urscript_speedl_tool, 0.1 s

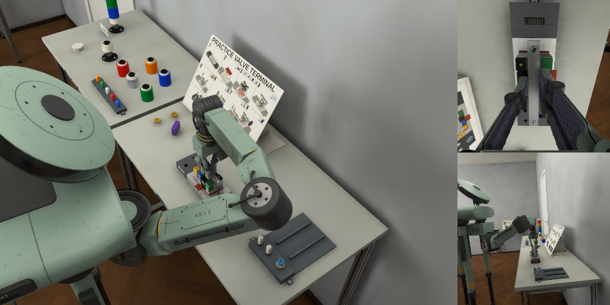R -50 1013 922, 0 100 0, -82 0 -58, 15. Base. Camera 1115, 1 71 70, 100 -1 0

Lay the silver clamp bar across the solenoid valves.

speedl(in_tool([0.001, 0.000, 0.023, 0.00, 0.00, 0.00]), a=5)
rq_move(240)
set_base([0.000, 0.000, 0.00])
